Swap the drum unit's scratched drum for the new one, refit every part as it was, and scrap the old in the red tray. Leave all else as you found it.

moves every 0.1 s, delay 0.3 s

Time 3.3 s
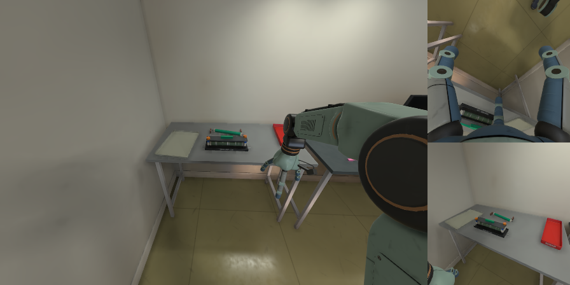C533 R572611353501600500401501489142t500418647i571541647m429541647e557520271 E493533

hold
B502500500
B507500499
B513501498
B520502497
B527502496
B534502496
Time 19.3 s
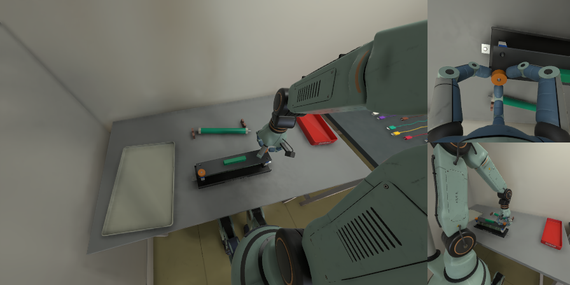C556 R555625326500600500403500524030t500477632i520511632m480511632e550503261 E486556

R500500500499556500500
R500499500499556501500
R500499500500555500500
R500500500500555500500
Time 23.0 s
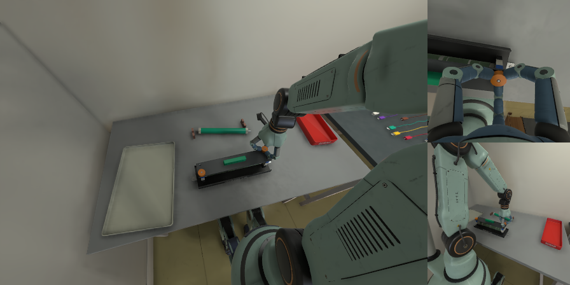C556 R555625326500600500600500498020t500483631i515509631m484509631e550504262 E486556

R500499500500447499500
R501499500501446500500t500509494i486492490m515492489
R501499500500447500500
R500499500500447500500m515493489
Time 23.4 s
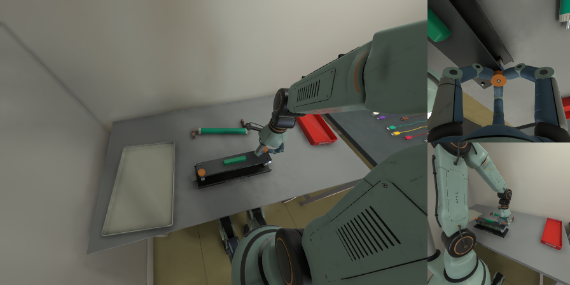C556 R555625326500600500570500571020t500482631i515509631m484509631e550504262 E486556

R500499500500446500500t500510494
R501499500500446500500
R500499500500447500500
R500499500500445500500
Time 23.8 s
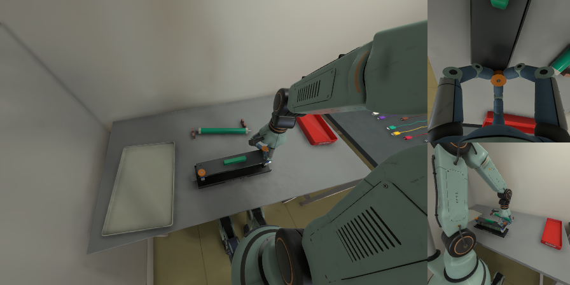C556 R555625326500600500497500600020t500482631i516508631m484508631e550504261 E486556

R500499500501447500500
R500499501501447500500
R500499501500446499500
R500499500500447499500
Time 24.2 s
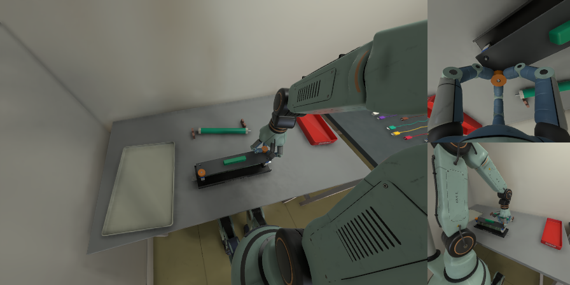C556 R555625326500600500425500567020t500482631i516508631m484509631e550504262 E486556

R500499500500446500500
R500499501500446500500
R500499501500446500500
R500499500500446500500
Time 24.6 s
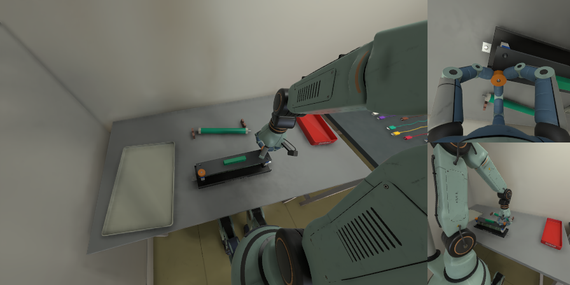C556 R555625326500600500400500492020t500482631i516508631m484509631e550503261 E486556

R500499500501446500500
R500499500501450500500
R500499500500468500500
hold
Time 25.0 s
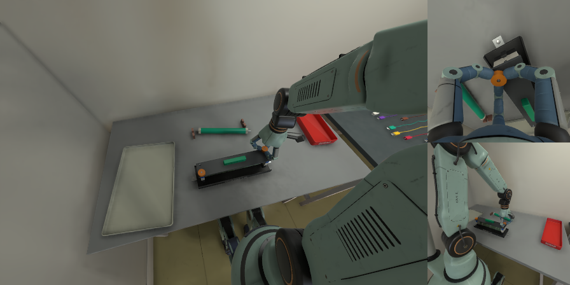C556 R555625326500600500437500422020t500482631i516508631m484509631e550504262 E486556

R500499500500498500500t500506496i490495493m510495493
Rt500506497i490496494m510495494
hold
Ri490495493m511495493
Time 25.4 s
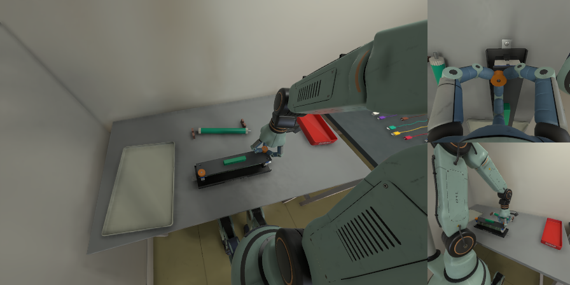C556 R555625326500600500471500404020t500482631i516508631m484509631e550504261 E486556

hold
Rt500503498i495497497m506497497
R499499500500501500500t500500499i499500500m501500500
Rt500498500i502501500m498501500
R500500500500502500500t500496500i503502500m496502500
R500500500500515500500
R500500500500536500500
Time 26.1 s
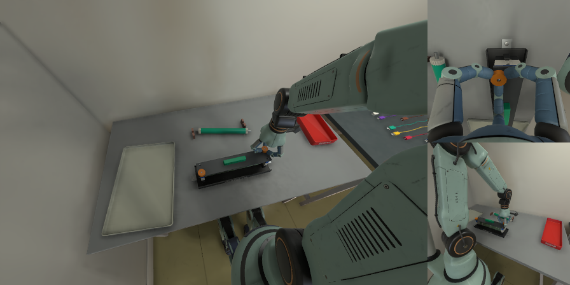C556 R555624326500600500470500405022t500481632i517509632m484509632e550503261 E486556

R500500500500550500500
R500500500499555500500i501501500
R500500500499555500500t500499501m500501500
R500500500500556500500
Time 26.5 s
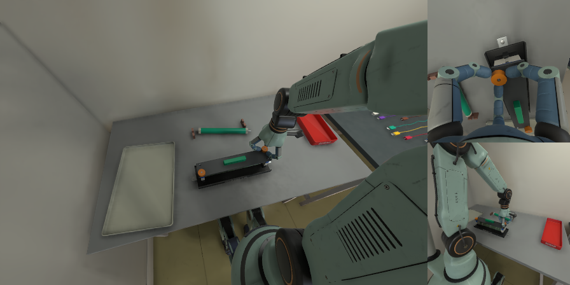C556 R555624326500600500439500421029t500477632i519511632m480511632e550503261 E486556

R500500500500556500500i501501501
R500500500500555500500m499500500
R500500500500555500500
R500500500500555501500
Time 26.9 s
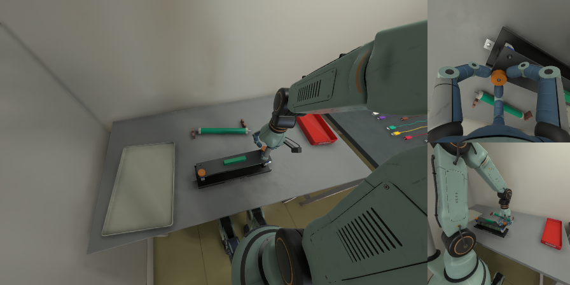C556 R555624326500600500400500492031t500476632i520511632m480512632e550503261 E486556

R500500500500556501500
R500500500500555500500
R500499500499554500500
R500499500500556501500
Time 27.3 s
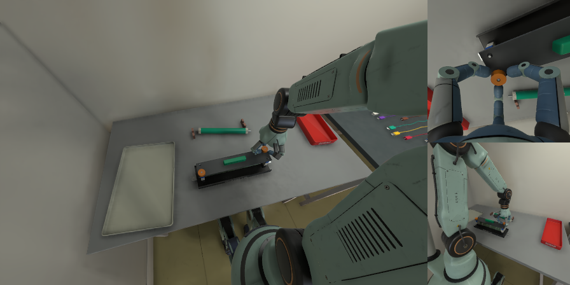C556 R555624326500600500428500569032t500476633i521512633m479512632e550503261 E486556

R500500500500556500500
R500500500500556500500
R500500500500556500500
R500500500500555501500
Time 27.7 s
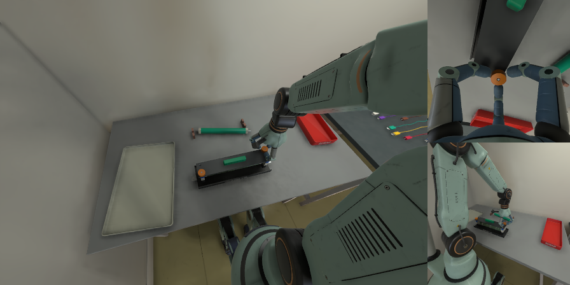C556 R555624326500600500502500600032t500476633i521512633m479512632e550503261 E486556

R500500500500555501500
R500500500500555500500
R500500500500555500500
R500500500500555500500
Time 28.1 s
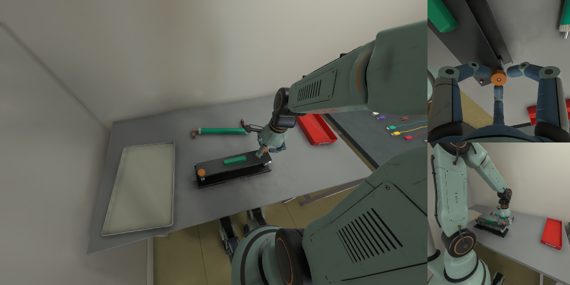C556 R555624326500600500576500565032t500476633i521512633m479512632e550503261 E486556

R500500500500554500500
R500500500500555500500
R500500500500555501500
R500500500500555501500
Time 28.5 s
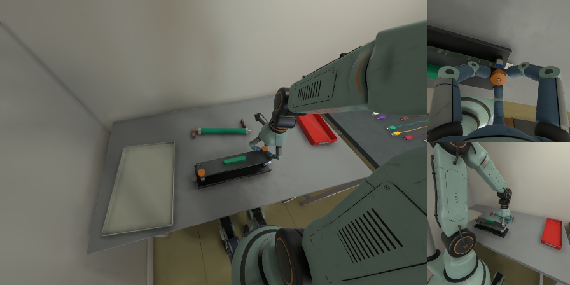C556 R555624326500600500599500488032t500476633i521512633m479512632e550503261 E486556

R500500500500556500500
R500499500499556500500
R500499500499543500500
R500500500500521500500
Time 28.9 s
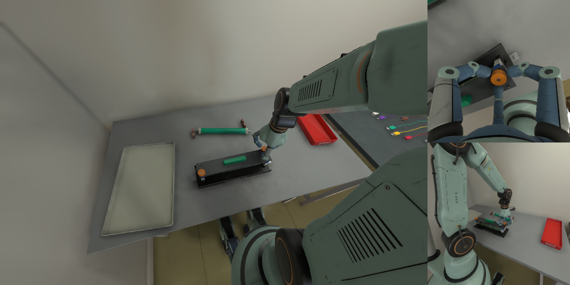C556 R555624326500600500558500418032t500476633i521512633m479512632e550503261 E486556

hold
hold
R500500500500499500500t500505500i495497500m504498500
R500500500500498500500
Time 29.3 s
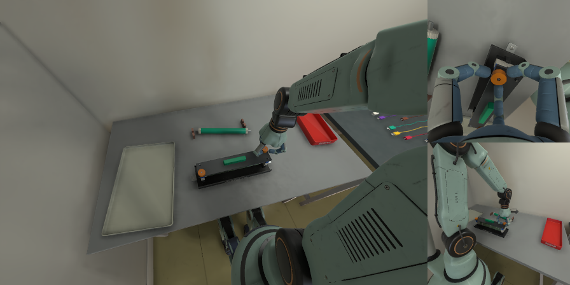C556 R555624326500600500512500401032t500476633i521512633m479512632e550503261 E486556

R500500500500497500500t500505500m504498500
R500500500500496500500t500504500i496498499m504498500
R500500500500490500500t500506496i490494493m510495494
R500500500500481500500t500513490i481489484m519489485
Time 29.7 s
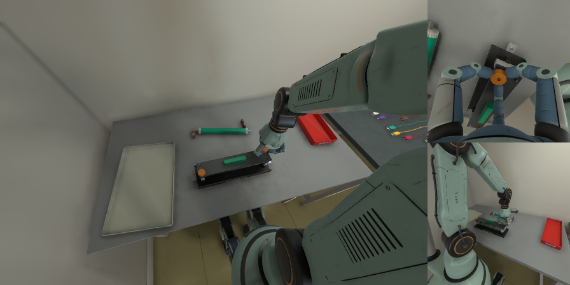C556 R555624326500600500514500401024t500480633i517510633m482510632e550503261 E486556

R500500500500466500500t500516487i477486479m523487480
R500499500500453500500t500514490i480487483m520489484
R500499500500448500500t500513491i482488484m519490485
R500499500501447500500t500511492i483488486m518491487
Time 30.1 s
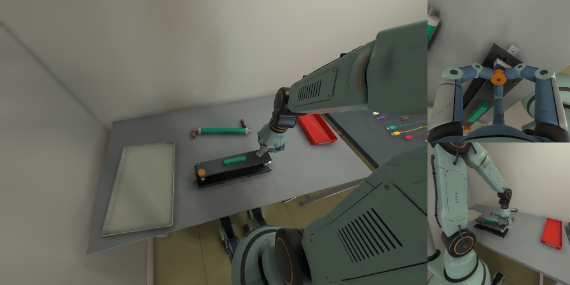C556 R555624326500600500536500407021t500482632i515510632m484509632e550503261 E486556

R500499500501447500500i484489487m516492487
R500499500500445500500t500510493i485489488m516492489
R500499500500446500500i486490488m515493489
R500499500500446500500t500509494i486490489m514493490
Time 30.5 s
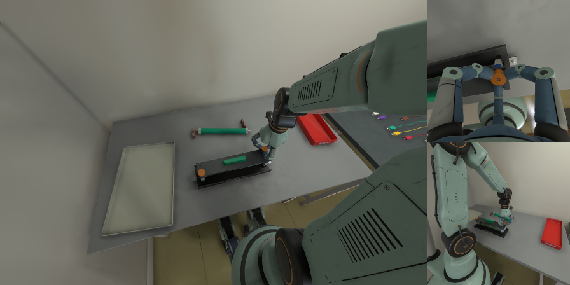C556 R555624326500600500591500459021t500482632i515510632m484509632e550503261 E486556

R500499500500447500500
R500499500500447500500
R500499500501447500500
R500499500501446500500
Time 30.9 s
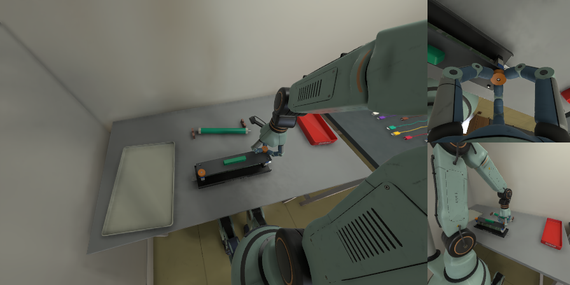C556 R555624326500600500592500539021t500482632i515510632m484509632e550503261 E486556

R500499500500447499500
R500498500500446499500
R500498500500446500500
R500498500500447500500
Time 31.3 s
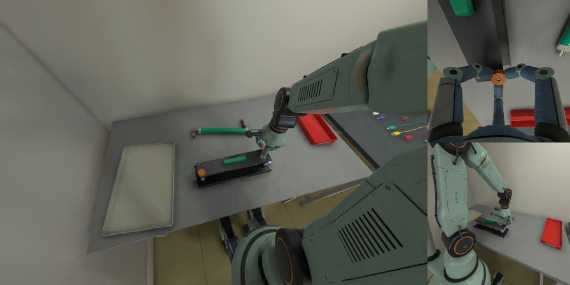C556 R555624326500600500537500593021t500482632i516509632m484509632e550503261 E486556

R500498500500447500500
R500498500500446500500
R500498500501447500500i487490490
R500498500501446500500
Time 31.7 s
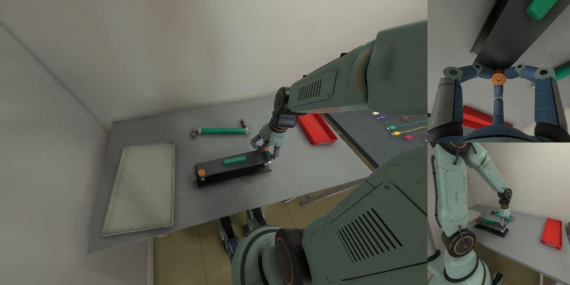C556 R555624326500600500457500590021t500482632i516509632m484509632e550503261 E486556

R500498500501446499500
R500498500500446499500m513493491
R501498500500446500500
R501498500500447500500t500509494
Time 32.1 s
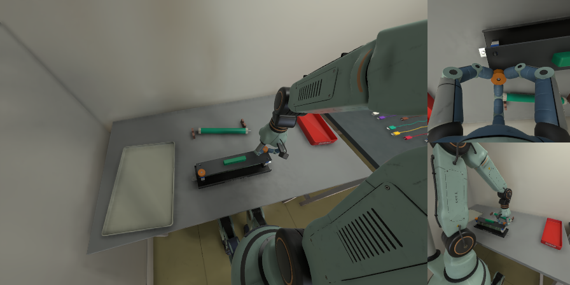C556 R555624326500600500405500532021t500482632i516509632m484509632e550503261 E486556

R500498500501446500500
R500498500501445500500
R501498500500447500500
R501498500500451500500
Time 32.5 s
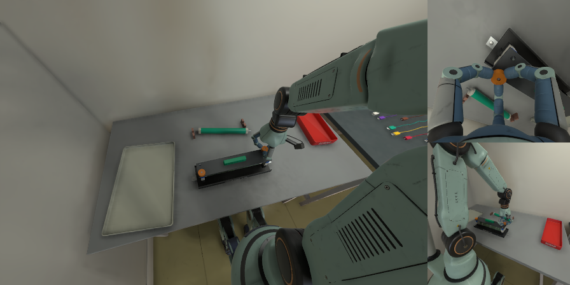C556 R555624326500600500412500453021t500482632i516509633m484509632e550503261 E486556

R501498500500469500500
hold
R500498501501498500500t500508494i488491490m512494491
hold
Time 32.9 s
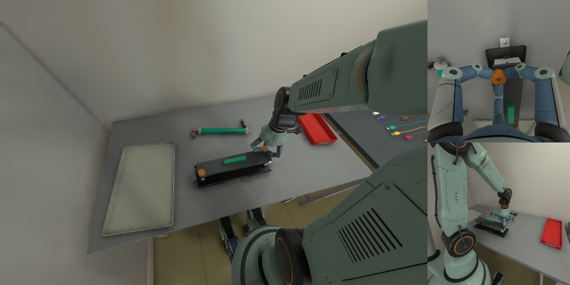C556 R555624326500600500467500406021t500482632i516509633m484509632e550503261 E486556

hold
R500498501500501500500t500506496i491493493m509495494
R500498500500502500500t500502499i497497498m503498498
R501498500500503500500t500499500i501500500m499500500
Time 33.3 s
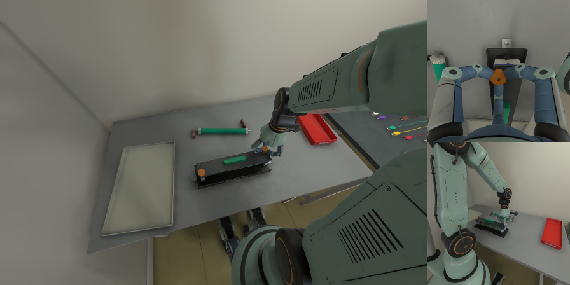C556 R555624326500600500472500404021t500482632i516509632m484509632e550503261 E486556

R501498500500506500500t500497500i503502500m497502500
R500499500500524500500t500496500i504502500m497502500
R500500500500545500500m498501499
R500500500499554500500t500498500i502502500
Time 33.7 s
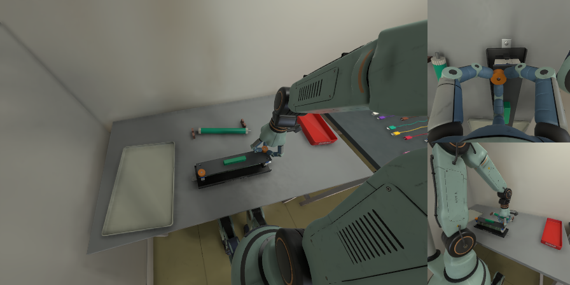C556 R555624326500600500469500405024t500480633i517510633m482510633e550503260 E486556

R500500500499554501500t500499500i501501500
R500501500500554501500m499501501
R500501500500555500500
R500500500500555500500
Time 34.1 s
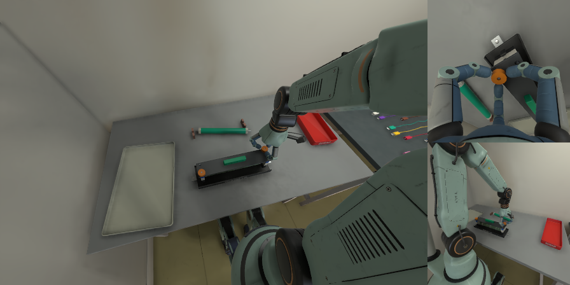C556 R555623326500600500417500444030t500477632i520512633m480511632e550503260 E486556

R500500500500556500500
R500500500500556500500
R500500500499555501500
R500500500499554501500
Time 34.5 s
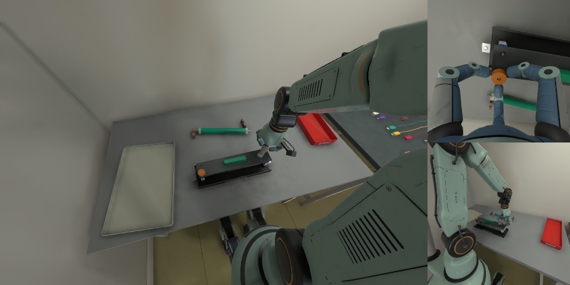C556 R555623326500600500403500523031t500477632i520512633m479512633e550503260 E486556

R500501500500555500500
R500501500500556500500
R500500500500555500500
R500500500500554500500
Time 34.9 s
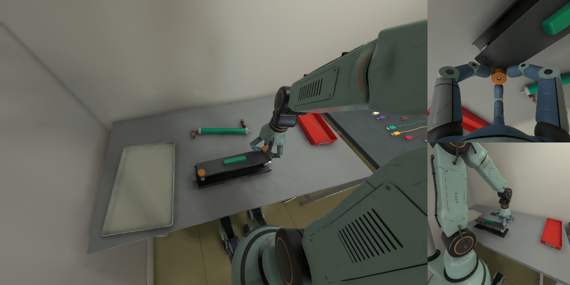C556 R555624326500600500452500588031t500477632i520512633m479512633e550503261 E486556

R500500500500554500500
R500500500500554501500
R500500500500556501500
R500500500500556500500
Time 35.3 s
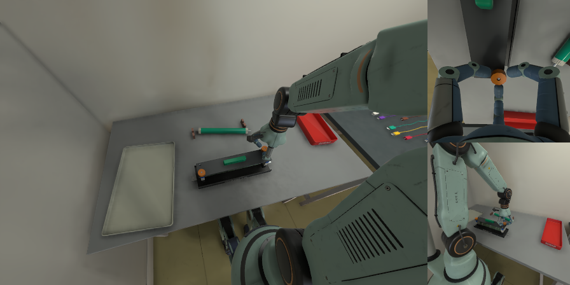C556 R555624326500600500532500595031t500477632i520512633m479512633e550503261 E486556

R500500500500555500500
R500500500500556500500
R500500500500554500500
R500500500500556500500
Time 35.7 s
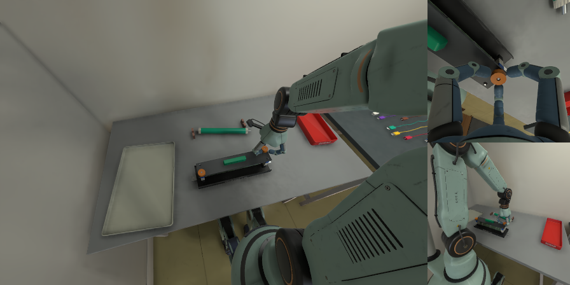C556 R555624326500600500592500539031t500477632i520512633m479512633e550503261 E486556

R500501500500556500500
R500501500500555501500
R500500500500555501500
R500500500500554500500
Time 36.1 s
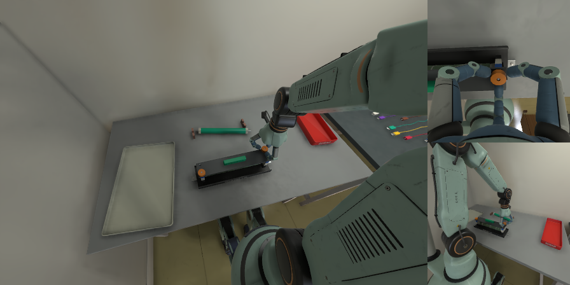C556 R555624326500600500591500459031t500477632i520512633m479512633e550503261 E486556

R500500500499551500500
R500500500499532500500
R500500500500512500500
hold
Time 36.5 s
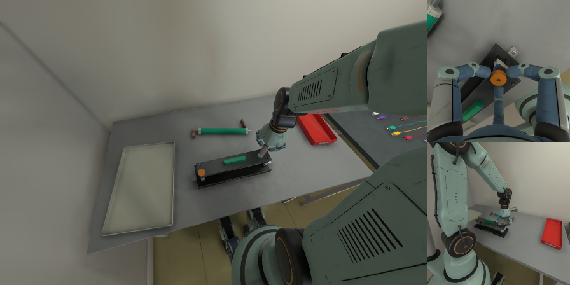C556 R555624326500600500531500405031t500477632i520512633m479512633e550503261 E486556

hold
Rt500505500i495497500m505497500
R499499500500499500500
R499499500500498500500
R500500500500495500500t500499500i499499499m501500499
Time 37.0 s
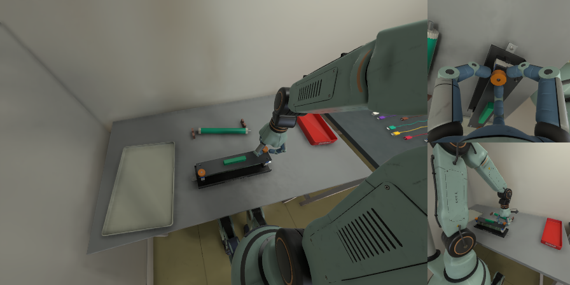C556 R555624326500600500512500401031t500477632i520512633m479512633e550503261 E486556

R500500500500489500500t500506496i490494493m509495494
R500500500500481500500t500512492i484490487m516491488
R500500500500466500500
R500499500500453500500t500510494i486491489m514493490
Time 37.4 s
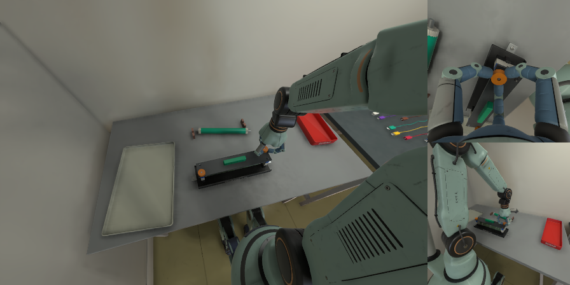C556 R555624326500600500516500401024t500480633i517510633m483510633e550503261 E486556

R500499500501448500500m514492490
R500499500501447500500t500511493i485491488m515492488
R500499500501447499500i484490487m516491488
R500499501500446499500i483490487
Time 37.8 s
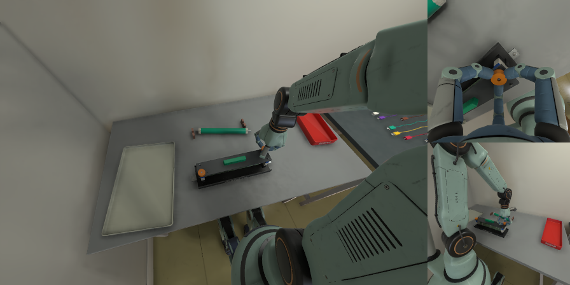C556 R555624326500600500561500421021t500481632i516509632m484509632e550503261 E486556

R500498501500446500500i484490487
R500498501500446500500i484491488
R500498500501446500500
R500498500501447500500t500510493i485491488m515492489
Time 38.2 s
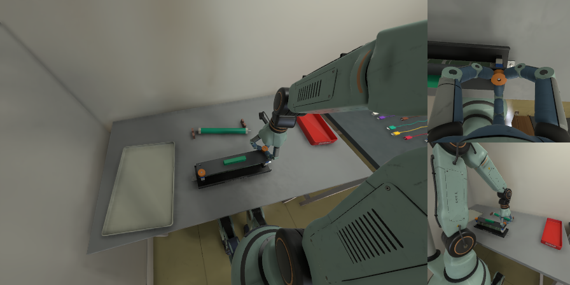C556 R555624326500600500599500489021t500481631i516509632m484509632e550503261 E486556

R500498501500447500500
R500498501500447500500t500510494i486491489m514492490
R500498500501447500500
R500498500501446500500
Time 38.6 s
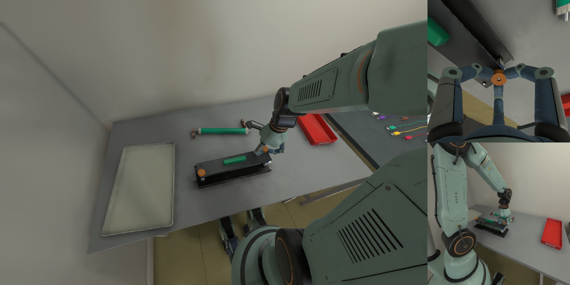C556 R555624326500600500576500565021t500481632i515509632m484509632e550503261 E486556

R500498500500446500500
R500498500500447500500
R500498500500447500500
R500498500500446500500
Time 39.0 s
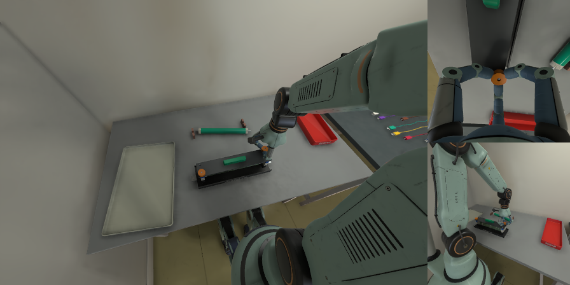C556 R555624326500600500506500600021t500481632i515509632m484509632e550503261 E486556

R500498500500446500500
R500498500500446500500
R500498500500446500500
R500498500500446500500
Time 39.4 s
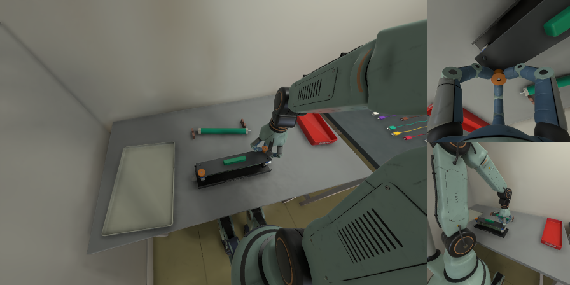C556 R555624326500600500433500574021t500481632i515509632m484509632e550503261 E486556

R500498500500447500500
R500497500500446500500
R500497500500447500500
R500497500500447500500t500509494m513493491
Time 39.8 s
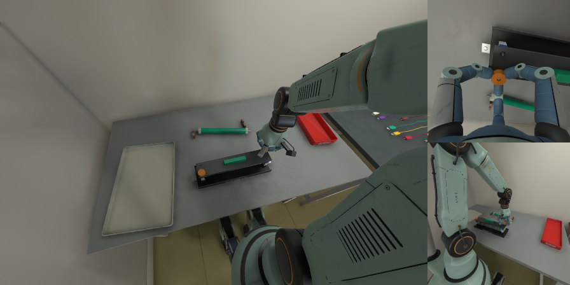C556 R555624326500600500400500502021t500481632i516509632m484509632e550503261 E486556

R500497500500447500500i487492490
R500497500500450500500
R500497500500468500500
hold
